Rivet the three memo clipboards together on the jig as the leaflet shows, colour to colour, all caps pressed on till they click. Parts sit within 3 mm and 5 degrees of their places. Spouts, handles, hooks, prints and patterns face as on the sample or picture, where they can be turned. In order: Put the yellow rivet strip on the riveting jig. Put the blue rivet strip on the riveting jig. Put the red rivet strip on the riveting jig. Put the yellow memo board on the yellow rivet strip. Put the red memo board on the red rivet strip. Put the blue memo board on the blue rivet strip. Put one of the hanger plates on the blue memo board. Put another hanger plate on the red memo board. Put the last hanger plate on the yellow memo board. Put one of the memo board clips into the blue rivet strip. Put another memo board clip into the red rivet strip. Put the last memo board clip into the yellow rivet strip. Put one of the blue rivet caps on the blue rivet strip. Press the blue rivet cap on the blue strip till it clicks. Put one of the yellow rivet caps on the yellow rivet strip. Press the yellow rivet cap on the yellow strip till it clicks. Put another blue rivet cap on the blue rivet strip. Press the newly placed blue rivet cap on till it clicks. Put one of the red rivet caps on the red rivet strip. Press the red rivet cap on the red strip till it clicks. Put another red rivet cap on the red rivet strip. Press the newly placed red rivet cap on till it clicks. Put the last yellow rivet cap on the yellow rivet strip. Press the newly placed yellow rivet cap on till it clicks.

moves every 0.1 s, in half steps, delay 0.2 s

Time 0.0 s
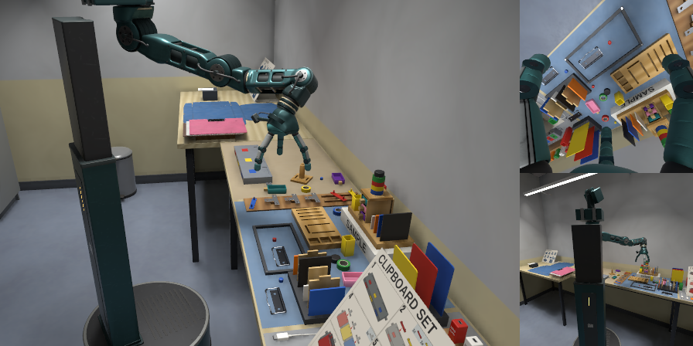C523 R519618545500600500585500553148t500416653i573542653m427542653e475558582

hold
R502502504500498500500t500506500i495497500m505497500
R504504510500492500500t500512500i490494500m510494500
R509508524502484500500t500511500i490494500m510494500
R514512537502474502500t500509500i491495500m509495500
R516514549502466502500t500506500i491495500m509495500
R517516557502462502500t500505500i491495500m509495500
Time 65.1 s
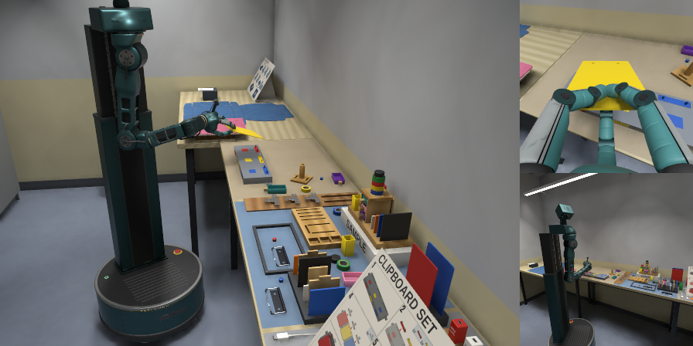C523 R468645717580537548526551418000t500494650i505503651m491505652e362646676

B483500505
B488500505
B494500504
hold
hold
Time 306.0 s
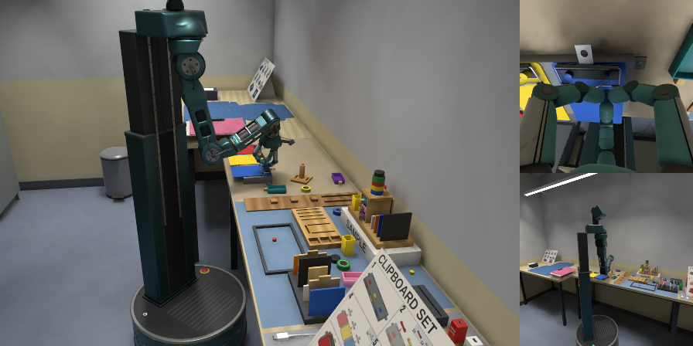C523 R509674672482598509460500409007t500488636i510506636m489506637e455645635

Ri495495496m506496495
Ri495495496
Ri495495496
Ri495495496
Ri495495496
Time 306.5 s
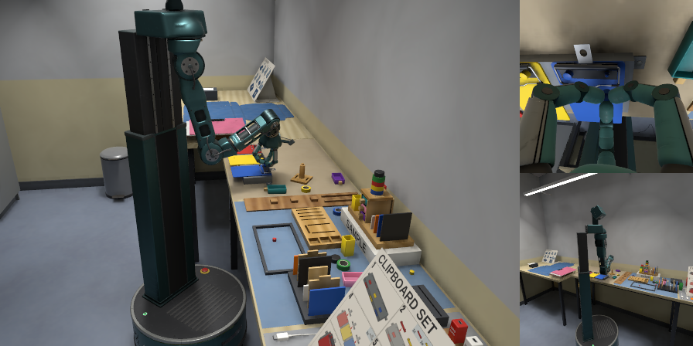C523 R509674673482598509460500409007t500488636i510506636m489506637e454645635

Ri495495496
Ri495495496
Ri495495496
R506504502500496500500i495495496
R512510507499490497500i495495496
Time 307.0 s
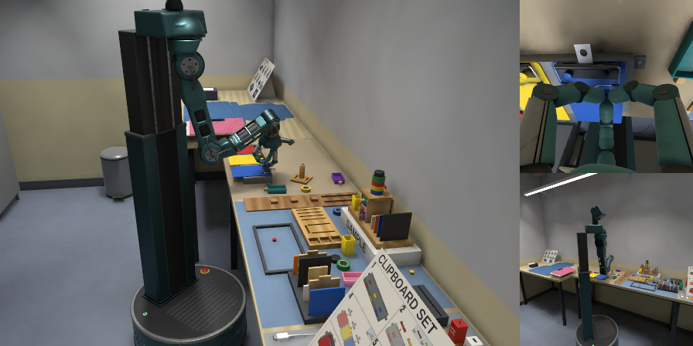C523 R509674673482598508460500408007t500488636i510506636m489506637e454645635

R514512509499490497500i495495496
R509506505i495495496
Ri495495496
R500500500501500498500i495495496
R500500500i495495496
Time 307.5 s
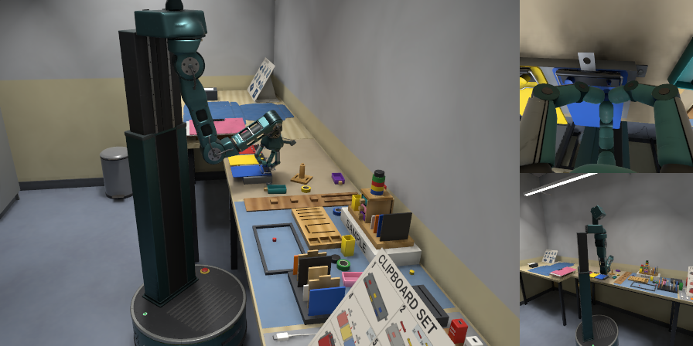C523 R511675674482598507465500406007t500488636i511506636m489506637e457644635

Ri495495496
R501506498i495495496
R499518497i495495496
R498522499i495495496
R498516499i495495496
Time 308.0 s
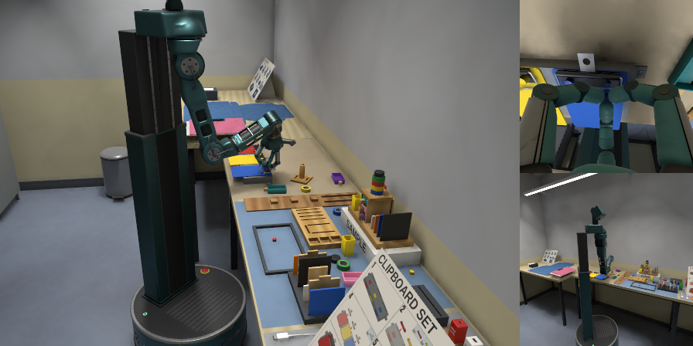C523 R511677674483598507465501406007t500488636i511506636m490506636e456645635

R500510500i495495496
R500508500i495495496
R500508500i495495496
R500508500i495495496
Ri495495496m505496496
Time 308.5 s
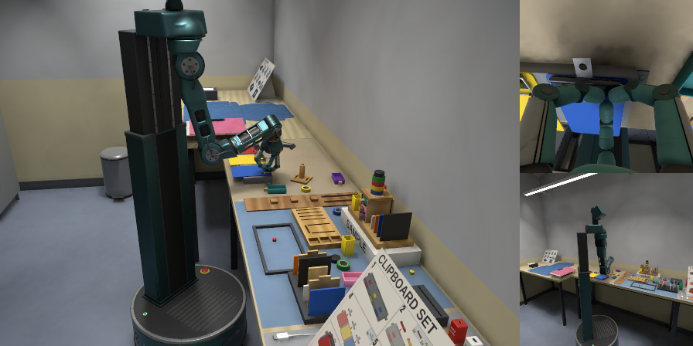C523 R511680674483598507465501406007t500488636i511506637m490506636e454645635

Ri495495496m505496496
Ri495494495
Ri495494495
Ri495494495
Rt500503498i497497498m503498498
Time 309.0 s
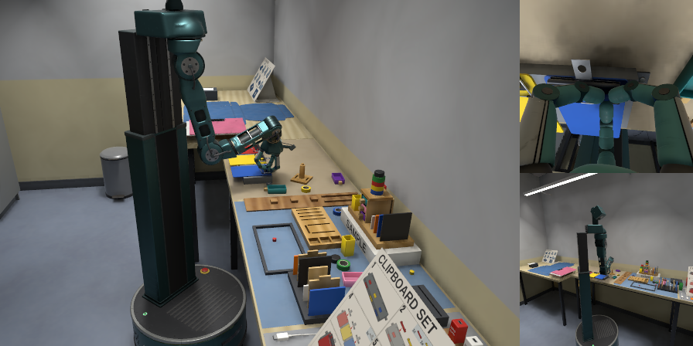C523 R511681674483598507465501406007t500488636i511506637m490506636e454645635

Rt500501500i500500501m501500500
Rt500499500i501501500m499500500
Rt500498500i502501500m498501500
Rt500497500i503501500m497502500
Rt500495500i504502500m496503500
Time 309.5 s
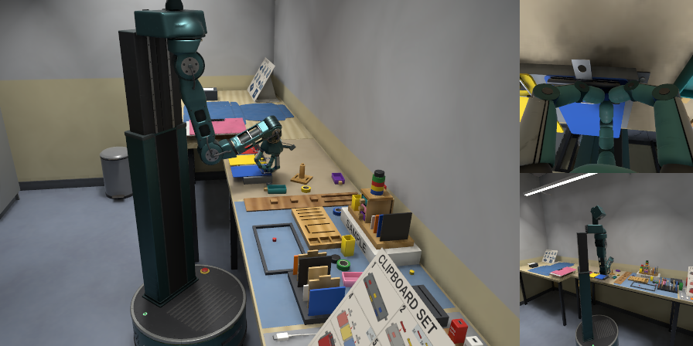C523 R511681674483598507465501406009t500487636i511507637m489506637e454645635

hold
hold
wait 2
R500498500
R500496500i501501500
R500492500
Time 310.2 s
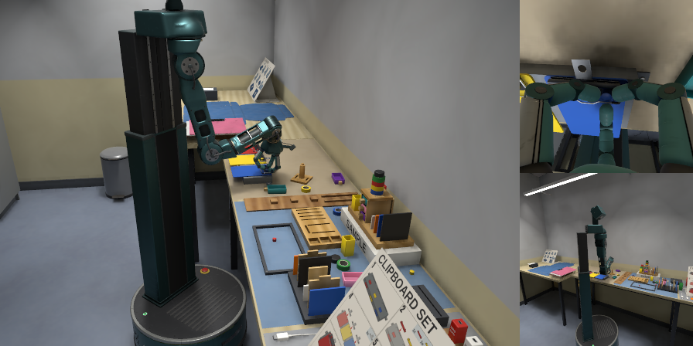C523 R511681674483598507465501406018t500483636i515509637m485509637e454645635

R500488500
R500488500
hold
hold
hold
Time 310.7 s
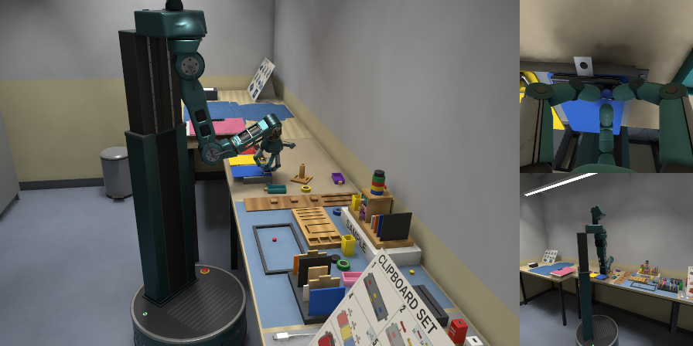C523 R511678674483598507465501406019t500482636i516509637m485509637e455645635

R500502500501500498500t500505500i495497500m504497500
R498502499500500494500
R498502499501500492500t500505500m505497500
R498504499501500492500t500504500i495497499m505497499
R500506500502500494500t500504501i495497500m505497500
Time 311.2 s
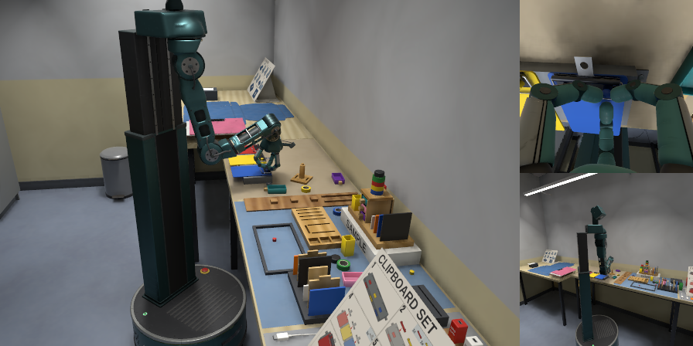C523 R511679674487599508465503406008t500488636i511506637m489506637e453645634

R500508500501500496500t500504500m504497500
R498510499t500505500i496497500m504498500
R496514499t500502499i497498498m503498498
R494520498t500504497i494497496m505497496
R492530497t500510493i487493489m513492489
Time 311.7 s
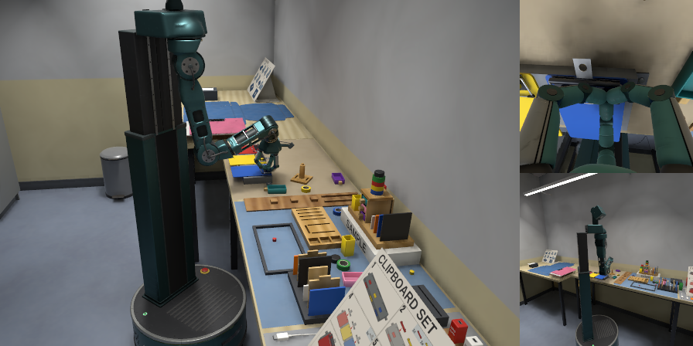C523 R511680674490599509465504407000t500492637i507504637m493504637e451646634

R491536495t500516488i480489481m521488480
R489542496t500518487i477487478m523487477
R489540496497500503500
Rt500517488m523487478
Rt500499503i500500503m500500503
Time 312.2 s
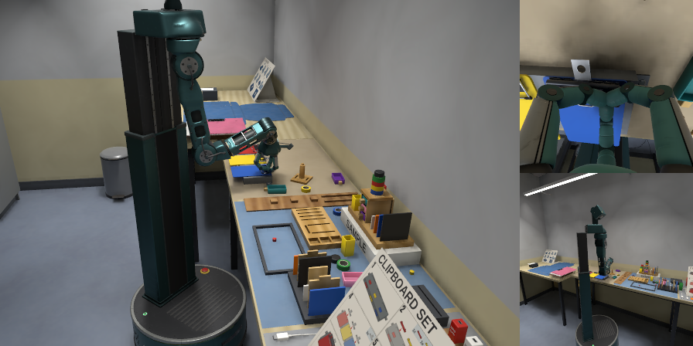C523 R510682674493599509465506407000t500493633i506504634m494504634e449646633

Rt500501503i497499503m503498503
R491538497t500494503i505503503m496503503
R492528497t500489503i509505503m490506503
R495514496t500483504i514508503m485508503
R498492489499502504500t500479505i518510505m479512504
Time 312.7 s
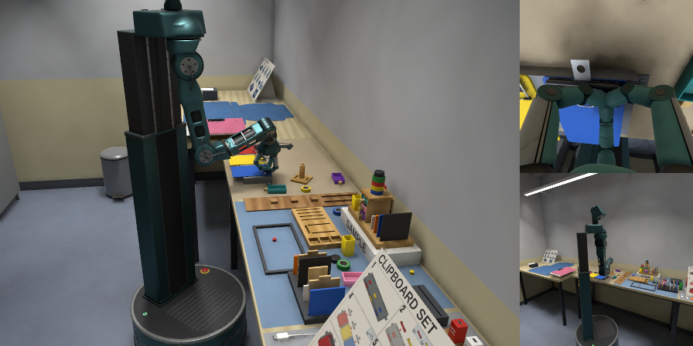C523 R510682674492599509465505407000t500492632i507504632m493504632e449646633

R499470478499506502500t500477507i518510504m481511503
R496462454499514502500m491505501
R492468429499520502500t500496501i504503500m498501500
R488486406497526501500t500502499
R483500394496528501500
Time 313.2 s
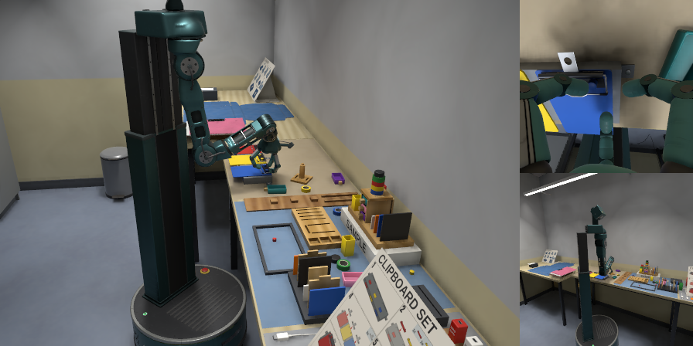C523 R509676664490599509457504410049t500466638i528516637m472516637e448646632

R480510391496530501500
R479514390496530501500
R476514391494532500500
R476514391494532500500
R477514389494532500500
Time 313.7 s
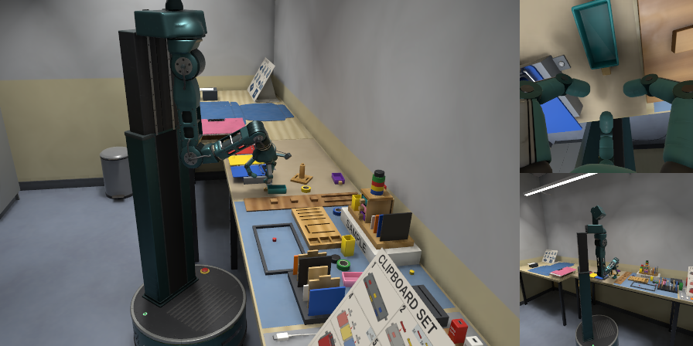C523 R504678636493599509434502425046t500469637i527516636m473516636e437647630

R477512389494532500500
R474510390492534499500
R472510392492534499500
R470510391494532500500
R470510391494532500500
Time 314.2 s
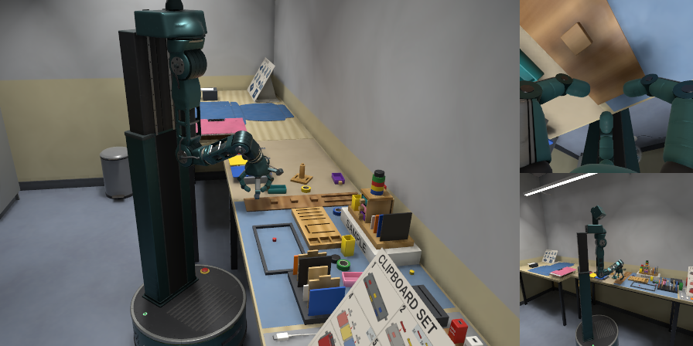C523 R498681608496600506415500448046t500469637i527516636m473516636e435646632

R470510391492532499500
R469510393492532499500
R471508400492530497500
R472506413494526498500
R478504437494518498500
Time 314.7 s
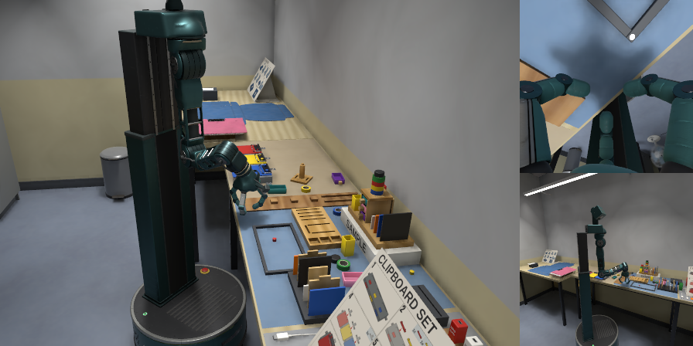C523 R489683581499600503403500474046t500469637i527516636m473516636e440647628

R487502459496510501500
R494502481497504501500
hold
R500500500
hold
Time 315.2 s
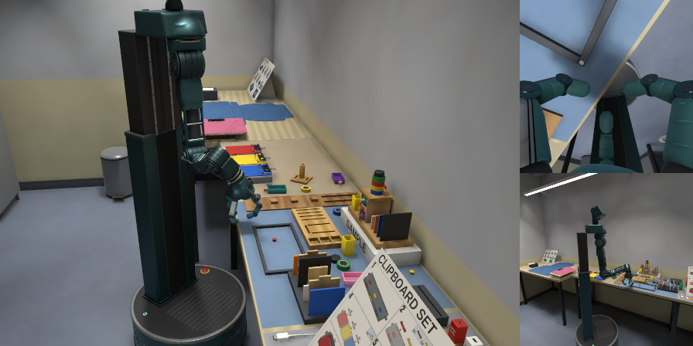C523 R486684571500600501401500483046t500469637i527516636m473516636e441646624

hold
B500500505
B500500511
B500500511
B504500506
B515500501
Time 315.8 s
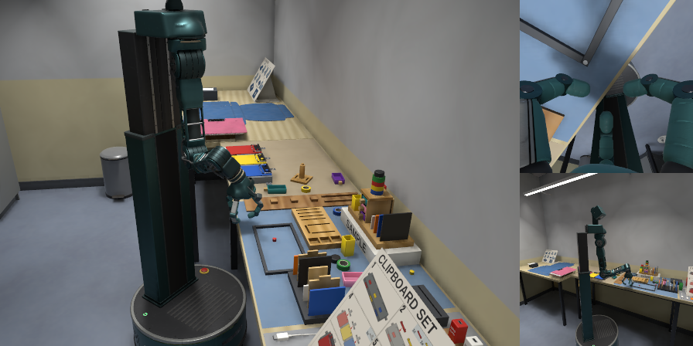C523 R488684573500600500402500481046t500469637i527516636m473516636e442646625

B531500500
B545500499
B554500499
B557500499
B553500500
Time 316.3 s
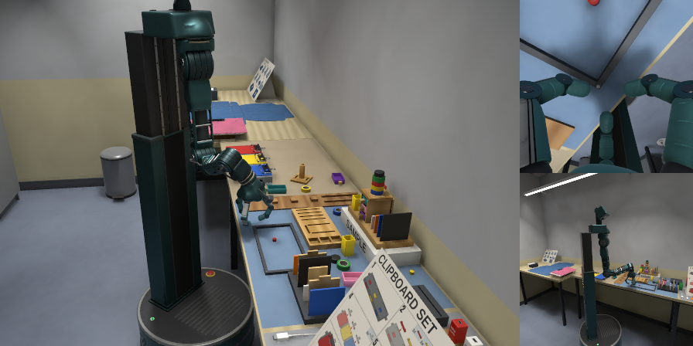C523 R505684561500600500402500481046t500469637i527516636m473516636e456646615

B542500500
B527500500
B511500499
B501500494
B498500488
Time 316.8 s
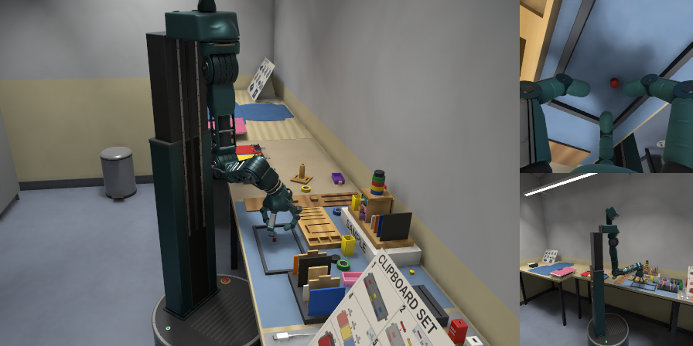C523 R518684552499600501402499481046t500469637i527516636m473516636e471646604

B499500488
hold
hold
hold
hold
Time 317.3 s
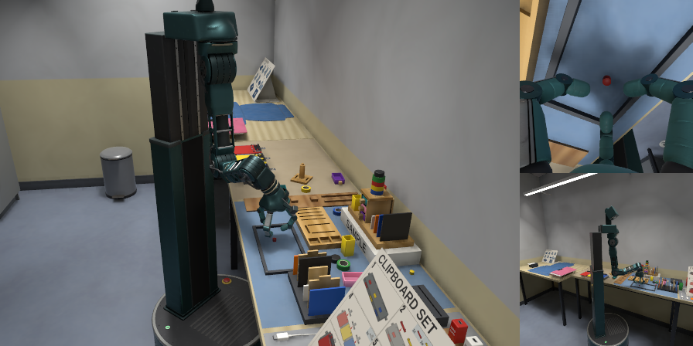C523 R515684551500600500401500483046t500469637i527516636m473516636e470646604

hold
R501518496t500503500i496498500m504498500
R503534492
R503538492t500505500i496498500m504498500
R501530496t500505500i496498500m504498500
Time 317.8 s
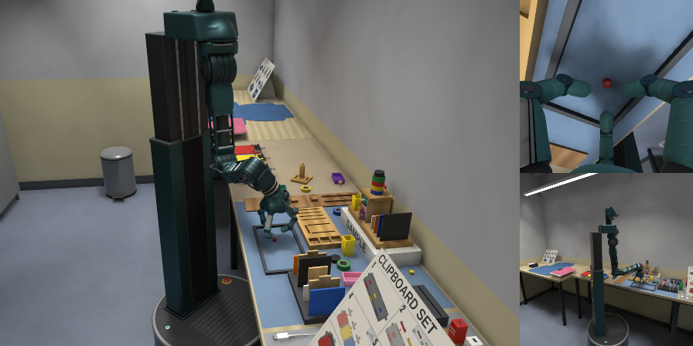C523 R516688550499600501401500483039t500472637i524514636m476514636e470646604

R500516500i496498500m504498500
Rt500503500i496498500m504498500
Rt500503500i496498500m504498500
Rt500503500i496498500m504498500
Rt500504500i496498500m504498500
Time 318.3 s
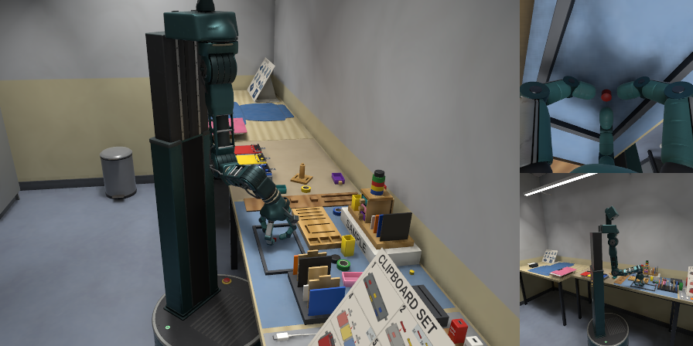C523 R516691550500600500401500483028t500477637i519511636m481511636e470646605

Rt500504500i496497500m504498500
Rt500504500i496497500m504497500
Rt500504500i496497500m504497500
Rt500504500i496497500m504497500
Rt500505500i496497500m504497500
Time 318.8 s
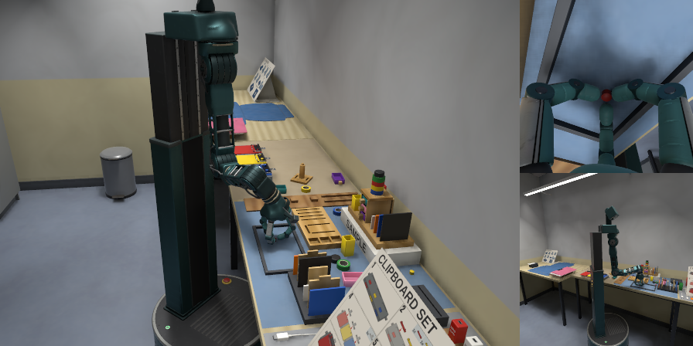C523 R516691550500600500401500483014t500484637i513507637m487507637e470646605

Rt500505500
Rt500501499i498499499m502499499
Rt500502497i496497496m504497496
hold
R500502500t500504498i494497497m506497497
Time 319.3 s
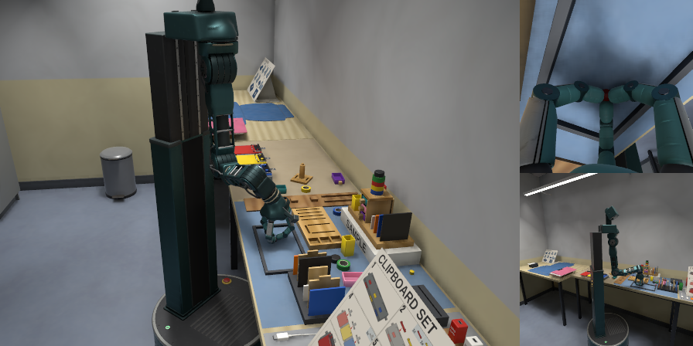C523 R516691550500600500401500483008t500487636i510506636m490506636e470646605

Rt500505498i494497497m506496497
R500498500i493496496m507496496
R500494500498502499500t500505497i492496495m508495495
R504486506498500499500t500506496i491495493m509495493
R507478517500496500500
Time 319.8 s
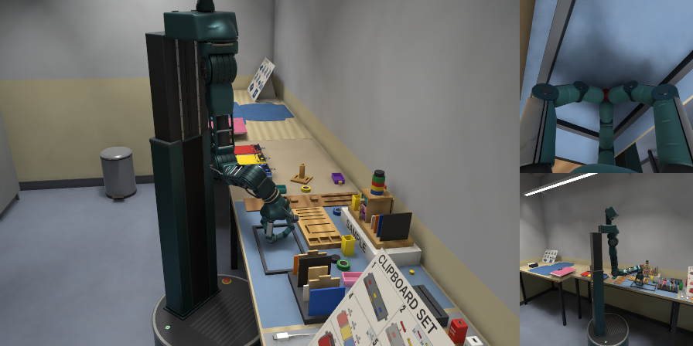C523 R516690550500600500401500484007t500487637i510506637m490506637e470646605

R512476538502492501500t500507495i490494492m510494492
R518478562501488503500
R521482582501482504500
R522486597502478505500
R521490606505476504500
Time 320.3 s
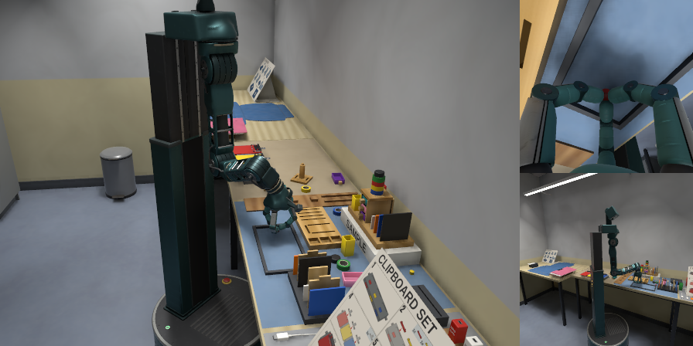C523 R520685565498600500404498473007t500487637i510506637m490506637e468647610

R520492609505476504500
R518492609503476503500
R515494610503474503500
R515494610504474501500
R515494610506474502500
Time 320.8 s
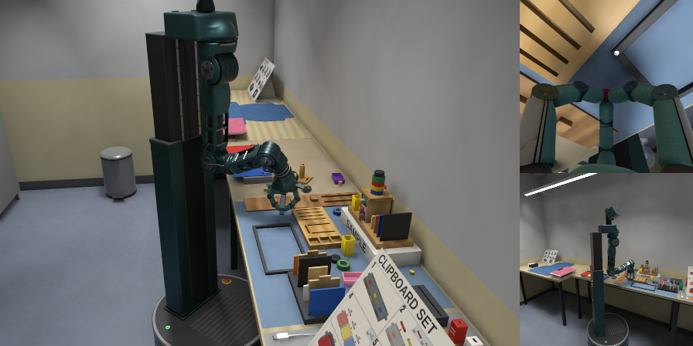C523 R524683590494600501411495454007t500487637i510506637m490506637e460646615

R514496609506474502500
R514496609506474502500
R513496611504474499500
R513494611504474499500
R510494612504474499500
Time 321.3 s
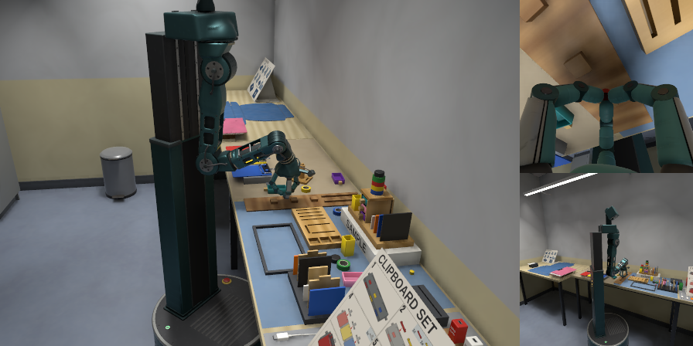C523 R527681619492600502425495435007t500487637i510506637m490506637e457646611

R508494612504476499500
R507492611504476499500
R505490610504476499500
R504490612505476498500
R502490611503478497500
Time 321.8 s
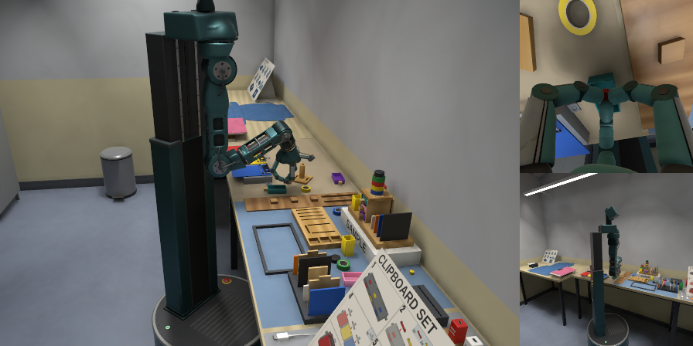C523 R529679650491600502443496418007t500487637i510506637m490506637e467647610

R500488613503478499500
R498488612503478499500
R498488612501480496500
R496490611501480496500
R494488611501480496500
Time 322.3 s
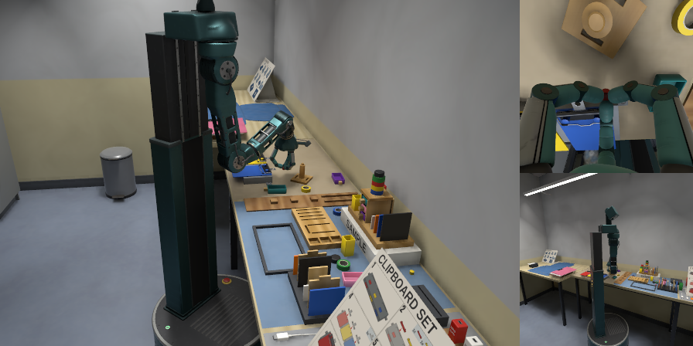C523 R528677676493600501458498409007t500487637i510506637m490506637e479645620

R492488610501480496500
R490486609502482494500
R488484609502482494500
R488484602502482494500
R487484593501484496500
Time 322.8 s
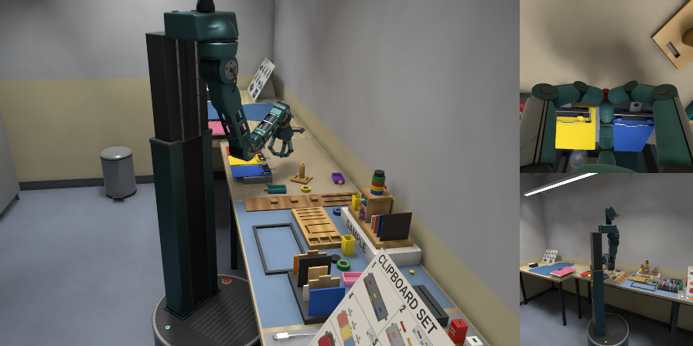C523 R526673708498600500476499403007t500487637i510506637m490506637e488639638

R490488573501488496500
R492490550501492496500
R495494526501496498500
R498496510
Rt500507496m511494491
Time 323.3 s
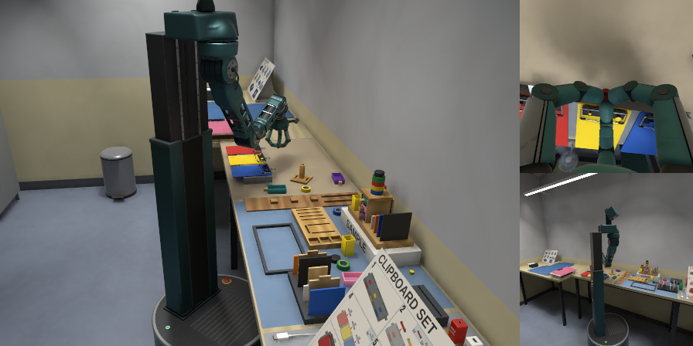C523 R524671722500600499484500401007t500487637i510506637m490506637e490633650

R500500500
hold
B496500499
B484500499
B468500500
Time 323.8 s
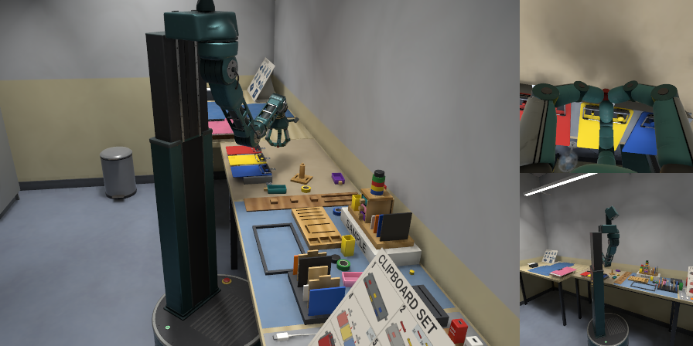C523 R524671723500600500484500401007t500487637i510506637m490506637e490633651

B454500500
B447500500
Rt500506496m510494492 B447500500
B454500500
B468500500
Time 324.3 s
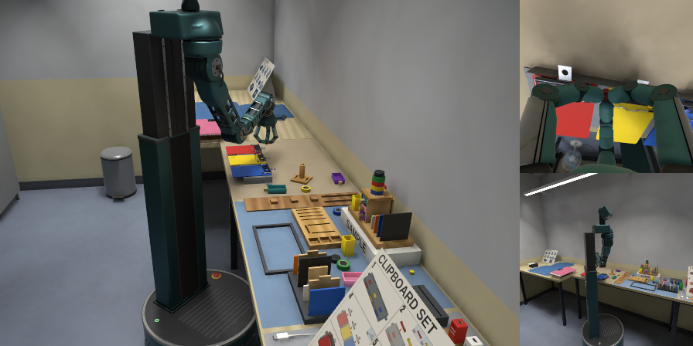C523 R505671736500600500484500401007t500487637i510506637m490506637e472633663

B485500500
hold
hold
R503500497
hold
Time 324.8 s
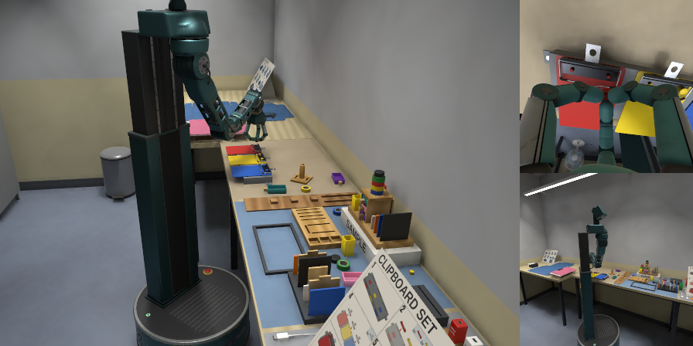C523 R499671740500600500484500401007t500487637i510506637m490506637e465633668

hold
hold
hold
hold
R501518498
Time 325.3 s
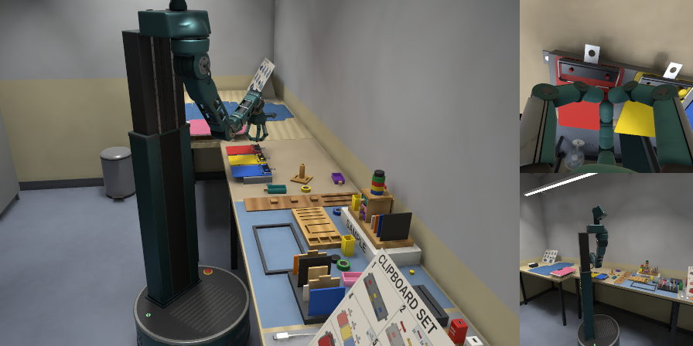C523 R499671740500600500484500401007t500487637i510506637m490506637e465633668

R498534499499498502500
R498528499
R500510500
hold
hold
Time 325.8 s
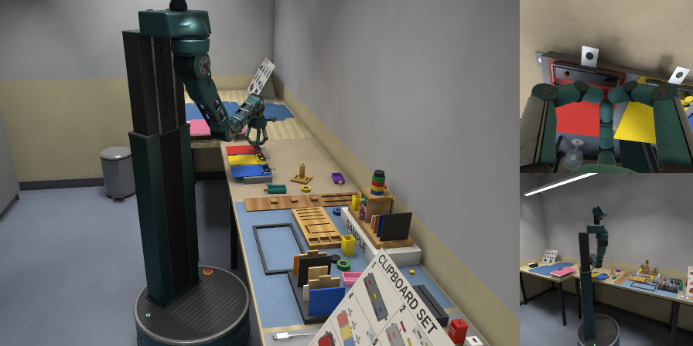C523 R499675740499600499485499401007t500487637i510506637m490506637e465634667

R504510499
R506520500
R506520500
R502512501
R500508500
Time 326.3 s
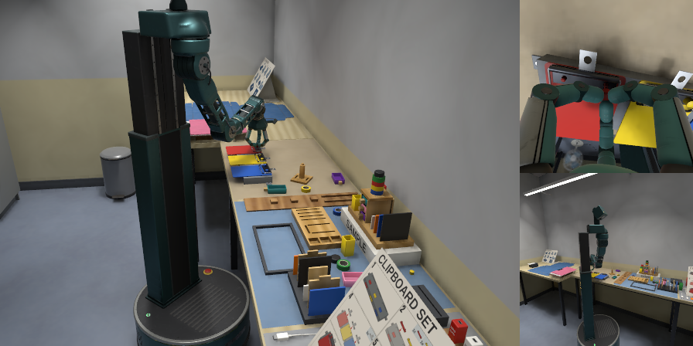C523 R500679740499600499485499401007t500487637i510506637m490506637e465634667

R498508499
R498508499
R500506500
R500504500
hold
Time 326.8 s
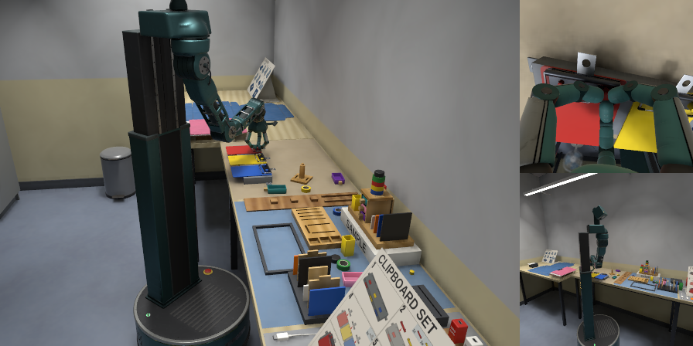C523 R499681740499600499485499401007t500487637i510506637m490506637e465634667

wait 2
Rt500503498i495497496m505497496
R500498500t500499500i499500500m501500500
Ri501500500m499500500
Rt500498500i502501500m498501500
Rt500497500i503502500m497502500
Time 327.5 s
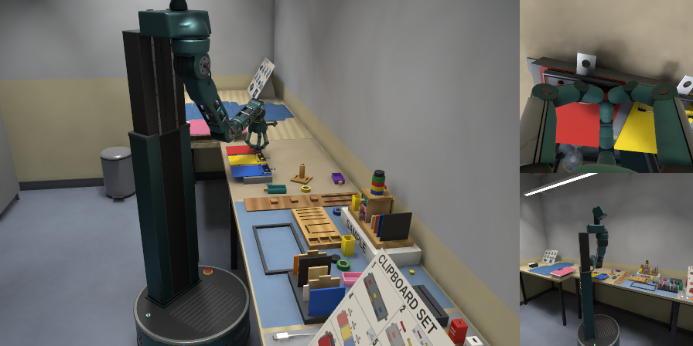C523 R499681740499600500485499401008t500486637i510506637m490506637e465634667

Rt500495500i505503500m495503500
Rt500497500
hold
Rt500500499
hold
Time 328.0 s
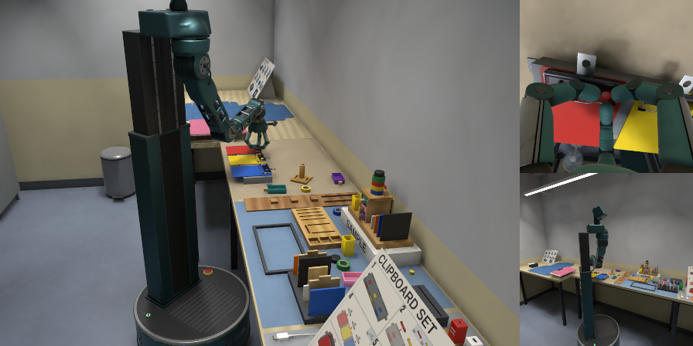C523 R499680740499600500485499401019t500482637i515509637m485509637e465634667

R500498500
R500496500m500500499
R500492500
R500490500
R499490502
hold
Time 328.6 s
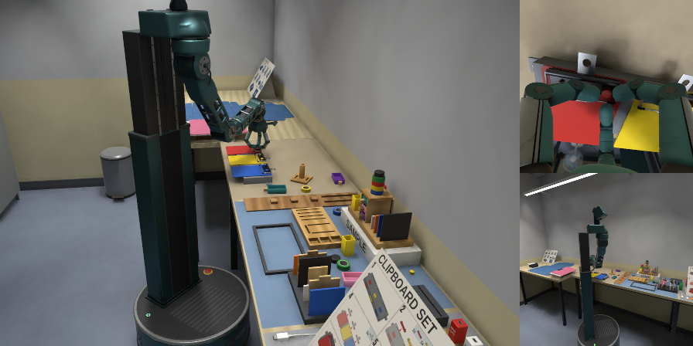C523 R499679740499600500485500401019t500482636i516509637m485509636e465634667

hold
hold
Rt500505500i495497499m504498500
R502502501
Rm504498500
R501504498t500504500i496498500m504498500
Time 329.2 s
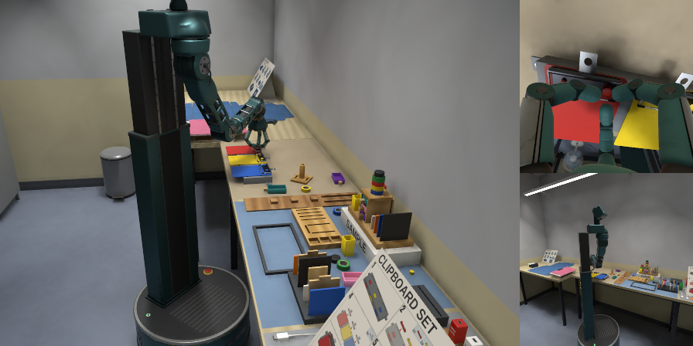C523 R500679741499600500485499401011t500486636i512507636m488507636e465634667

R499506497t500504500i496498500m504498500
R498508499t500504500i496498500m504498500
R498512499t500504500i496498500m504498500
R499516497t500504500i496498500m504498500
R498522495t500500499i499499499m501499499
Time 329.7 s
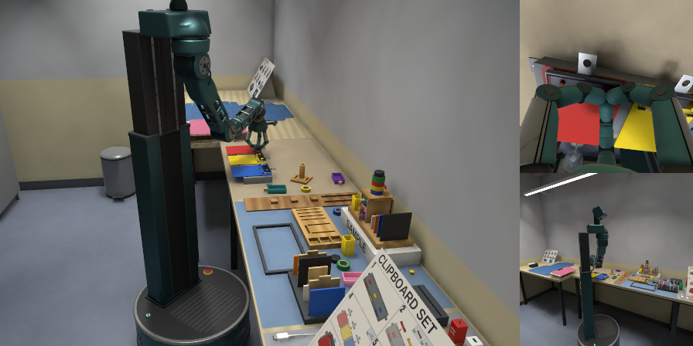C523 R499680741499600500485499401001t500491636i507504637m492505637e465634667

R497532490t500507495i490494492m510494492
R495542490t500514489i481489483m519489483
R494548487t500519485i477487476m523486476
R494546487t500517488i478487479m522487479
R494546487
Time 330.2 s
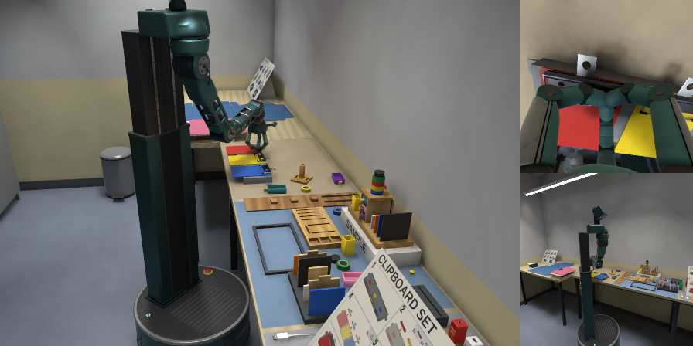C523 R499682741501600502485502401000t500493633i506504633m494504634e464634666

hold
Rt500501503i498499503m502499503
Rt500494503i505503503m495503503
R495536490t500488503i510506503m491505503
R497522490
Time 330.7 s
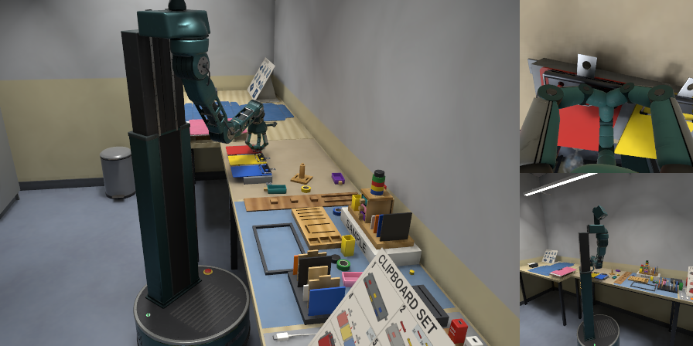C523 R499682741501600503485503401000t500493633i506504633m494504633e464635666

R502496490493498502500t500490505m491505505
R506472483492494497500t500491507
R511460464491486495500t500492506i503502502
R512462438488480491500t500498501
R514474416483476488500t500501499i500500501
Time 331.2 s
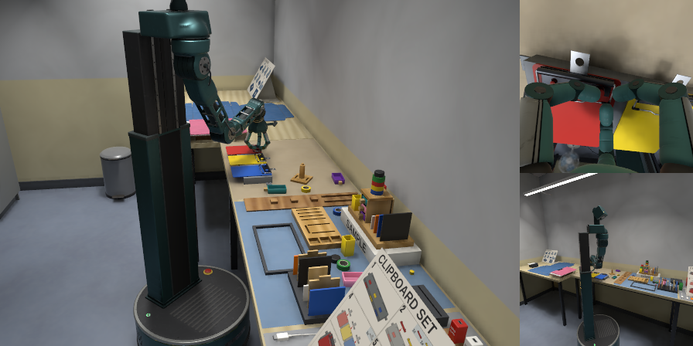C523 R501678736502600497490497401021t500481637i516509636m485509636e465635665

R514486403482472485500i499500500
R514492403482468485500
R511496404481468487500
R509496405480468484500
R507496405482468485500
